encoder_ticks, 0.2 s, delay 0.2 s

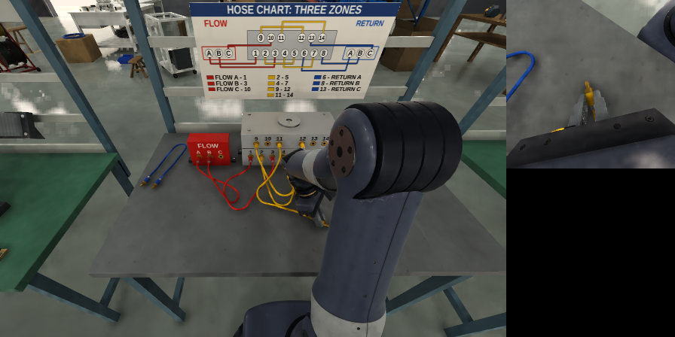R joints -5 26 103 -25 71 139, 376 -63 17, -26 -42 -87, -86 52 0, 15. Torso joints 405. Base. Head 0 44. Camera 23 153 585, 72 0 -69, 0 -100 0
1993,2349,3223,1762,2853,3624,15,405,0,0,2048,2047,2544

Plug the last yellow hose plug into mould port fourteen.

1991,2258,3161,1747,2955,3480,0,405,0,0,2048,2046,2545
